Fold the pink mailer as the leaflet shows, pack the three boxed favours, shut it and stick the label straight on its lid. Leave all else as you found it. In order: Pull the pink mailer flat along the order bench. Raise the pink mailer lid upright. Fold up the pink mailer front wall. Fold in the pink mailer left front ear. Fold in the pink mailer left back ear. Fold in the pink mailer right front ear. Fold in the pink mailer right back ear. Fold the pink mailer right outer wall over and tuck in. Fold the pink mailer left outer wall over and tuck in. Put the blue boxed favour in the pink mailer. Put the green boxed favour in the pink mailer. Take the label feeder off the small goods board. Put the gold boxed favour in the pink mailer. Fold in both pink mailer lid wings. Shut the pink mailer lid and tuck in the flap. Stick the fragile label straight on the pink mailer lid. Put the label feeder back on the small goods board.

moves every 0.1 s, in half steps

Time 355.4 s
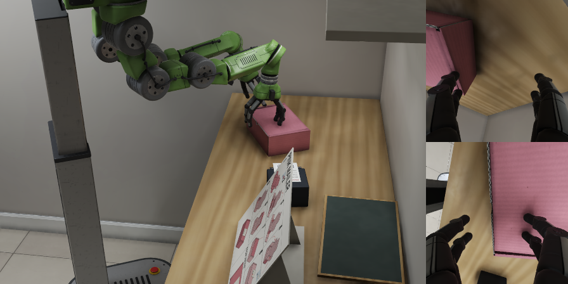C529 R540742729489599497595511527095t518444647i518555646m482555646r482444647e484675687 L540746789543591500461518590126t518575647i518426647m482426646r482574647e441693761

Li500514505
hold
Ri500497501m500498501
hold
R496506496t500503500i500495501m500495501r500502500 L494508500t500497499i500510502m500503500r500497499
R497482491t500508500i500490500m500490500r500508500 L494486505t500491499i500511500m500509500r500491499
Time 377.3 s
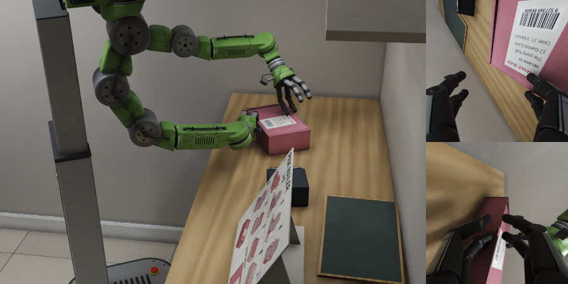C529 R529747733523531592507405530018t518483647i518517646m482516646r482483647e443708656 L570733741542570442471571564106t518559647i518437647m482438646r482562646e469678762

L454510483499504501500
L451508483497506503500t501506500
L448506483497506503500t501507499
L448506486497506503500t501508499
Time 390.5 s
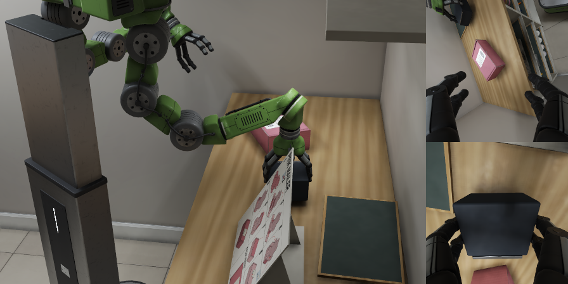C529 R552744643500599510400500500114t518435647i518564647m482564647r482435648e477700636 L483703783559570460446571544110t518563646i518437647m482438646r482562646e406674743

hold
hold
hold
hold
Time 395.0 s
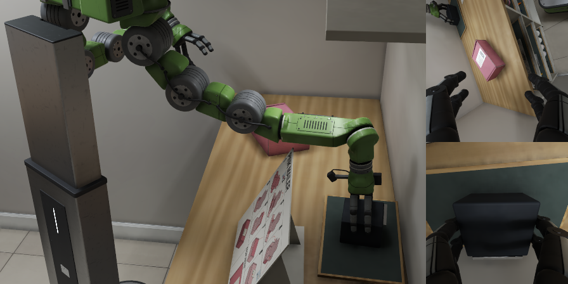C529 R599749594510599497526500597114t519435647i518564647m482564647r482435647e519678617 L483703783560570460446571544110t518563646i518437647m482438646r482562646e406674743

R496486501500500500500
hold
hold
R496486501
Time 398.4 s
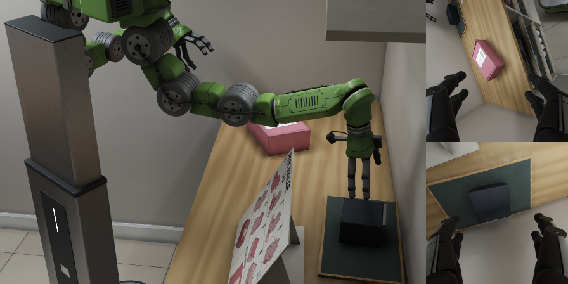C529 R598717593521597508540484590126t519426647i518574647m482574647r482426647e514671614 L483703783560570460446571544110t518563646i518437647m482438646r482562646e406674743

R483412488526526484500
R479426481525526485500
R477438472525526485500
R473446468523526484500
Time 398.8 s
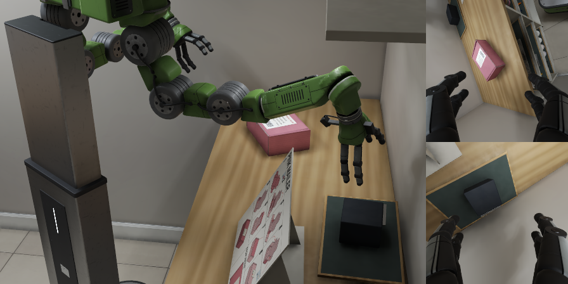C529 R595701590535592519553464577126t519426647i518574647m482574647r482426647e507668610 L483703783560570460446572544110t518563646i518437647m482438646r482562646e406674743

R471448467523526484500
R473448468523526484500
R473446468523526484500
R471448469523526484500
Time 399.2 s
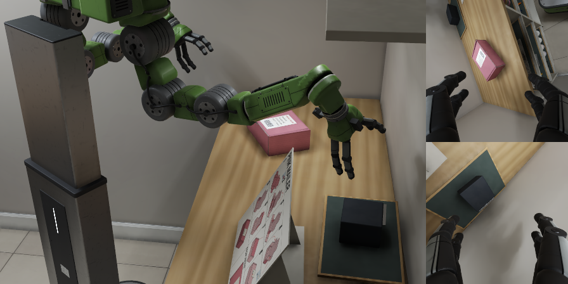C529 R590689582551582526561444556126t519426647i518574647m482574647r482426647e499668606 L483703783560570460446571544110t518563646i518437647m482438646r482562646e406674743

R471448469523526484500
R473450468523524484500
R473448468523524484500
R473452471522524485500e472510491 Le501498501
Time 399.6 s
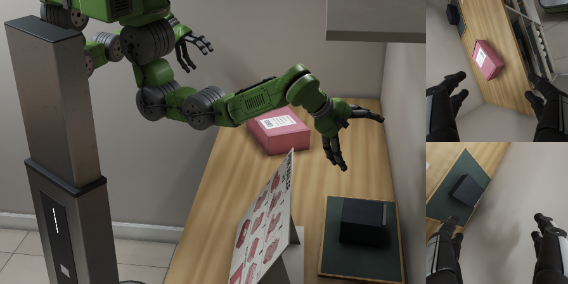C529 R585678576565571528562429534126t519426647i518574647m482574647r482426647e492668603 L483703783560570460446571544110t518563646i518437647m482438646r482562646e406674743

R478458477517522486500
R484470483513516490500
R489482491507508493500
hold
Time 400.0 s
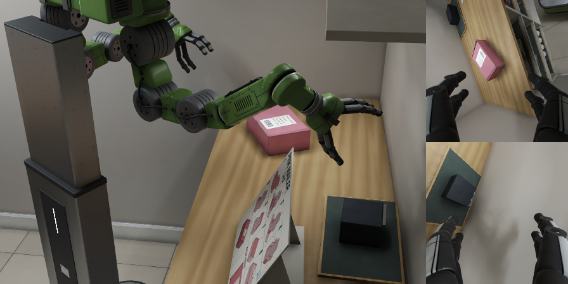C529 R583673573572564526561423522126t519426647i518574647m482574647r482426647e488670603 L482703783560570460446571544110t518563646i518437647m482438646r482562646e406674743

hold
hold
hold
R497498500
hold
hold
R496498501
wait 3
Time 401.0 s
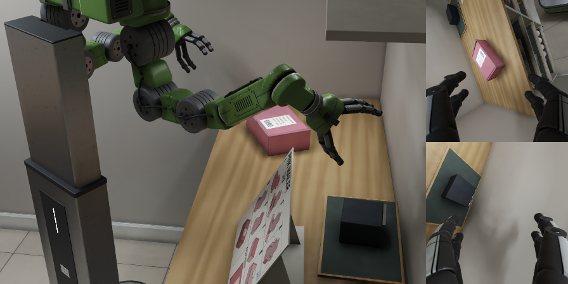C529 R583673573572564526560423522126t519426647i518574647m482574647r482426647e488670603 L483703783560570460446571544110t518563646i518437647m482438646r482562646e406674743

B500500494
B499499482
B498497466
B497496452
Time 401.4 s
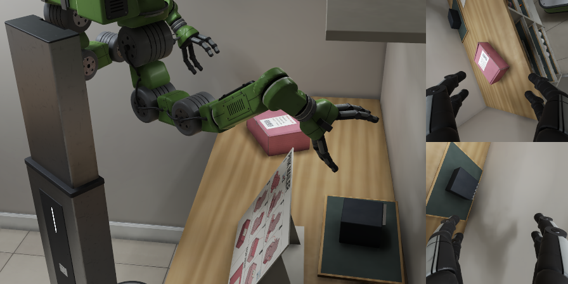C529 R578673564573564523561423519126t519426647i518574647m482574647r482426647e486670598 L488703779558570457448572547110t518563646i518437647m482438646r482562646e410674743

R497500494 B496496440
B495496431
B495495426
B495495425
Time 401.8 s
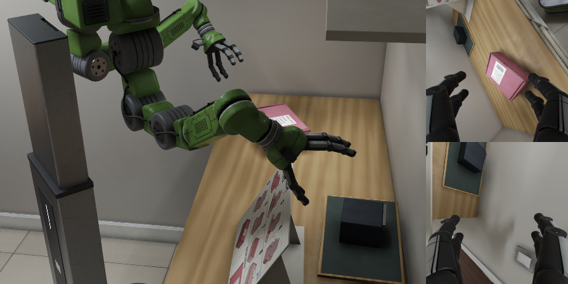C529 R554673525576564506564423505126t519426647i518574647m482574647r482426647e473670581 L513703754547570446460571557110t518563646i518437647m482438646r482562646e427674737

B495495427
B495496433
B496496442
B497497454
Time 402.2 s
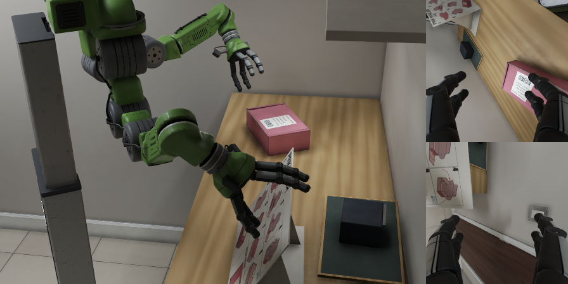C529 R527673497576564492564423493126t519426647i518574647m482574647r482426647e457670567 L529703730536570438471571564110t518563646i518437647m482438646r482562646e442674729

B498498469
B499499484
hold
hold
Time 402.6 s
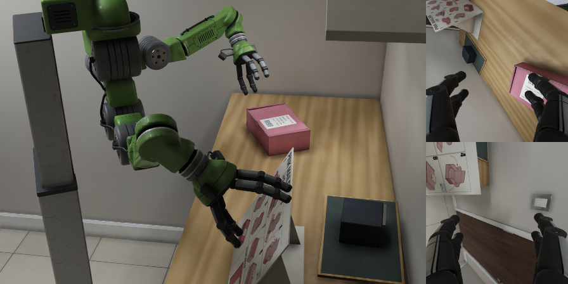C529 R520673491576564489563423491126t519426647i518574647m482574647r482426647e451670563 L532703724533570437474571565110t518563646i518437647m482438646r482562646e446674726

hold
hold
hold
hold
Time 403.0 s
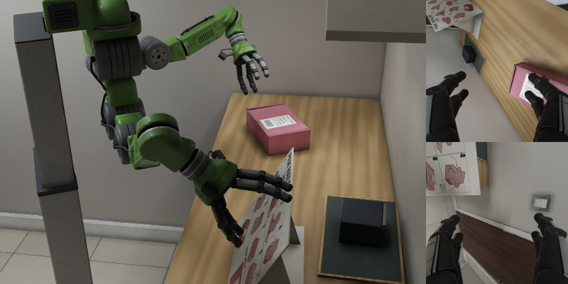C529 R521673492576564489563423491126t519426647i518574647m482574647r482426647e452670563 L532703724533570437474572565110t518563646i518437647m482438646r482562646e446674726

hold
hold
hold
hold
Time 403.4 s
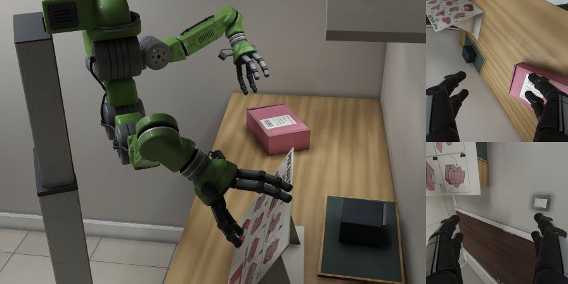C529 R520673492576564489563423491126t519426647i518574647m482574647r482426647e452670563 L532703724533570437474572565110t518563646i518437647m482438646r482562646e446674726

hold
hold
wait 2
R497540494500500497500t500504500i500497500m500497500r500503500
R498580489499500493500t500509500i500491500m500491500r500509500
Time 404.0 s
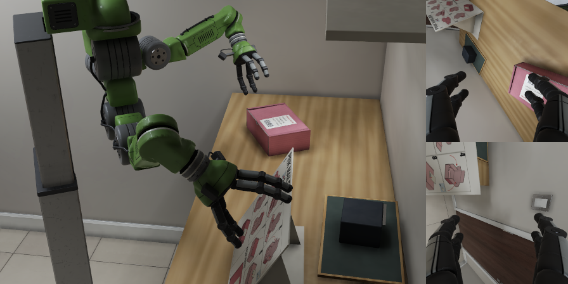C529 R520676491576564489563423491126t519427647i518573647m482573647r482427647e451671563 L532703724533570437474572565110t518563646i518437647m482438646r482562646e446674726

R498604486497500491500t500512500i500488500m500489500r500511500
R498602486497500491500t500510499i500489499m500490499r500510499
R497598491500500492500t500507499i500489499m500490499r500510499
R496592498499500493500t500505500i500488500m500489500r500510500
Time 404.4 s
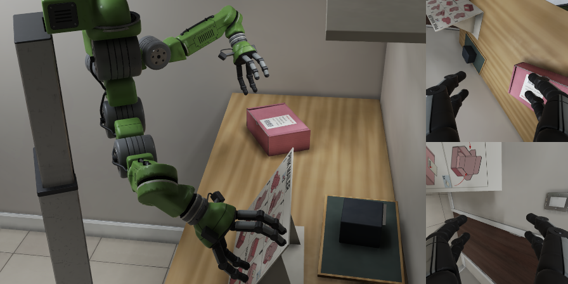C529 R521697488580559489558419491101t519441646i518558646m482559647r482441647e449682566 L532703724533570437474571565110t518563646i518437647m482438646r482562646e446674726

R493588507497500491500t500505500i500487500m500488500r500511500e488534525
R490586512497500491500t500506500i500487500m500488500r500512500
R490584515499500493500t500507500i500488500m500488500r500511500
R491584514499500493500t500508500i500489500m500488500r500512500
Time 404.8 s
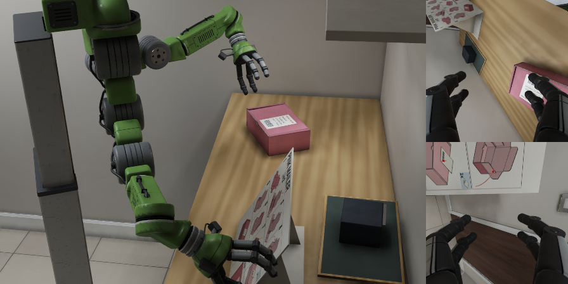C529 R520716490583554489554416492079t519448646i518543646m482545647r482454647e447689571 L532703724533570437474571565110t518563646i518437647m482438646r482562646e446674726

R493582513499500493500t500509500i500495500m500495500r500510500
R491580514499500493500t500509500i500495500m500495500r500505500
R493566513499500493500t500509500m500496500r500504500
R494548508t500501500i500498500m500498500
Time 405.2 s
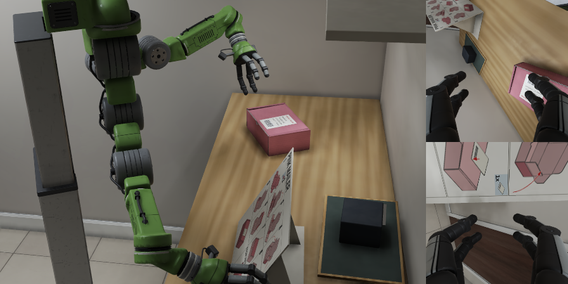C529 R519732492586550489550413493061t519459646i518536646m482537647r482463647e446695574 L532703724533570437474571565110t518563646i518437647m482438646r482562646e446674726

R496522504t500509499i500485497m500485497r500516497
Rt500502500i500499500m500499500r500501500
Rt500506500i500495500m500494499r500505499
Rt500500501i500507501m500506501r500493501
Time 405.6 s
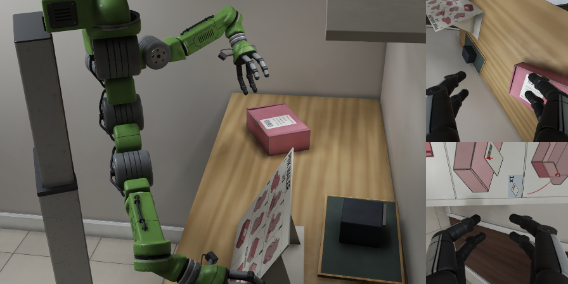C529 R518735493586550488549413493050t519464646i518530646m482531646r482470646e445696574 L532703724533570437474571565110t518563646i518437647m482438646r482562646e446674726

R499498501i500505501
hold
hold
hold
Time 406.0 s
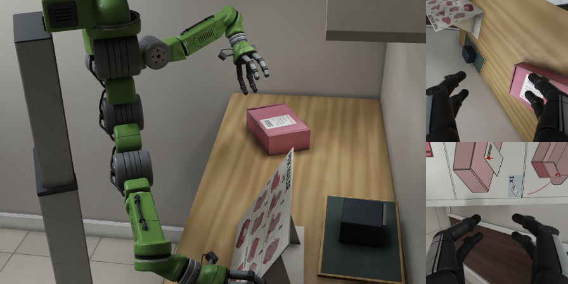C529 R519735493586550488549413493055t519464647i518535647m482535646r482465647e445696574 L532703724533570437474571565110t518563646i518437647m482438646r482562646e446674726

R499498517
R502498531
R503498530
R502496523
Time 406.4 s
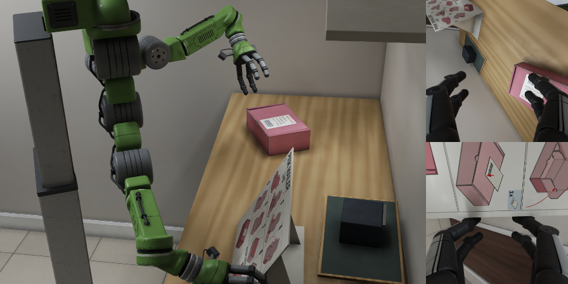C529 R519735497586550488549413493055t519464647i518535647m482535646r482465647e445698579 L532703724533570437474571565110t518563646i518437647m482438646r482562646e446674726

R502496526
R503498533
R503500535
R505498537
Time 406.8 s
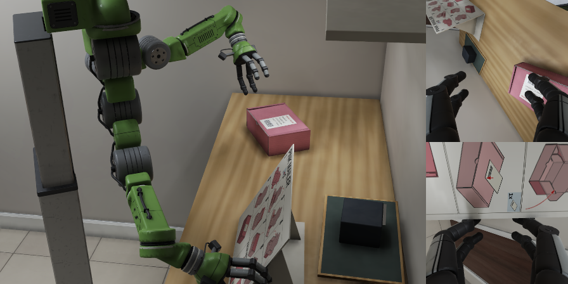C529 R520735504586550488549413493055t519464647i518535647m482535646r482465647e444699584 L532703724533570437474571565110t518563646i518437647m482438646r482562646e446674726

R504498540t500501499
R504498540
R505498537
R505498534i500500499
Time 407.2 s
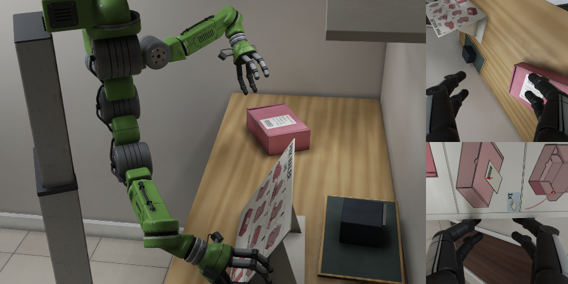C529 R522735511586550488549413493054t519465646i518535647m482535646r482465647e443700591 L532703724533570437474571565110t518563646i518437647m482438646r482562646e446674726

R503500533
R502498526
R501498518t500499501
R500498514
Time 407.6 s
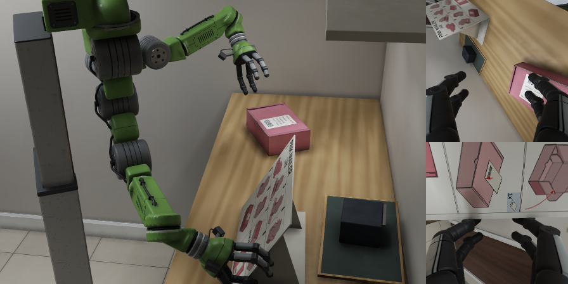C529 R523735516586550488549413493054t519465646i518535646m482535646r482465647e442701595 L532703724533570437474572565110t518563646i518437647m482438646r482562646e446674726

Ri500501501
R498498504
hold
hold
hold
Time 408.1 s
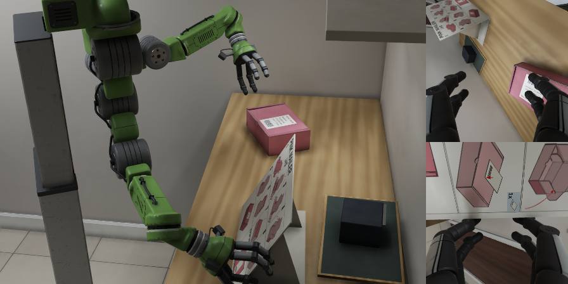C529 R523735517586550488549413493055t519465647i518536647m482535646r482465647e441701596 L532703724533570437474572565110t518563646i518437647m482438646r482562646e446674726

R491498478t500495500i500505500m500506500r500494500
R481494460t500489500i500511500m500511500r500489500
R467478457t500484500i500515500m500516500r500484500
R456462468t500483500i500518500m500518500r500482500
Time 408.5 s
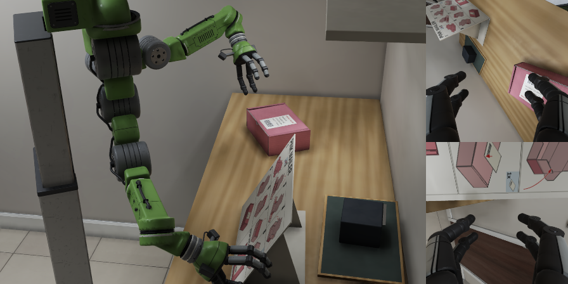C529 R519734511586549488549413493075t519454647i518545647m482545647r482455647e442700592 L532703724533570437474572565110t518563646i518437647m482438646r482562646e446674726

R443448477t500483500i500518500m500518500r500482500
R437442485t500488500m500513500r500487500
R442446488i500507499
R454456492
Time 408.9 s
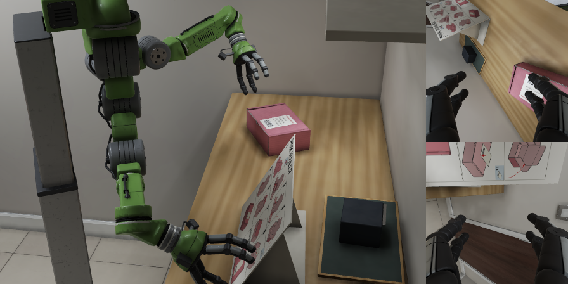C529 R507722507586550488549413493110t519437647i518563647m482563647r482437647e440697590 L532703724533570437474572565110t518563646i518437647m482438646r482562646e446674726

R473474495
R489490497
hold
hold
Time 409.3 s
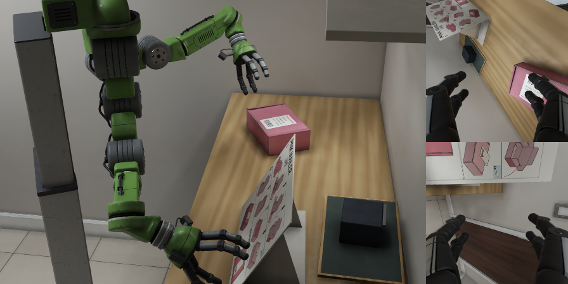C529 R505720506586550488549413493111t519436647i518563646m482563647r482437647e440696589 L532703724533570437474572565110t518563646i518437647m482438646r482562646e446674726

hold
hold
hold
hold
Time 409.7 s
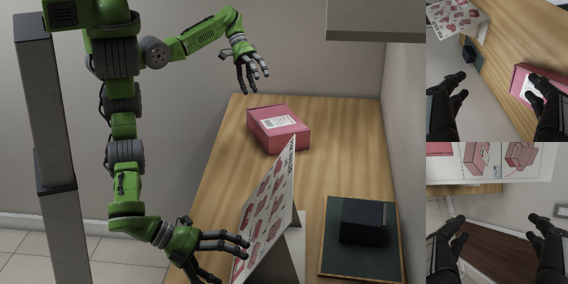C529 R505720506586550488549413493111t519436647i518563646m482563647r482437647e440696589 L532703724533570437474572565110t518563646i518437647m482438646r482562646e446674726

hold
hold
hold
hold
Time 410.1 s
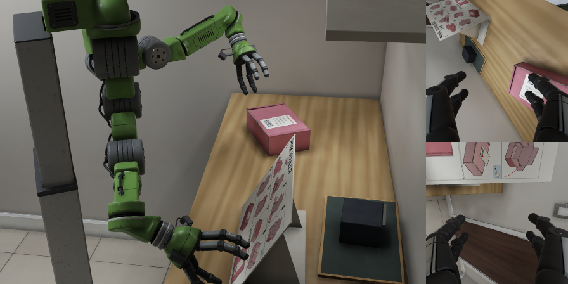C529 R505720506586550488549413493111t519436647i518563646m482563647r482437647e440696589 L532703724533570437474572565110t518563646i518437647m482438646r482562646e446674726

done
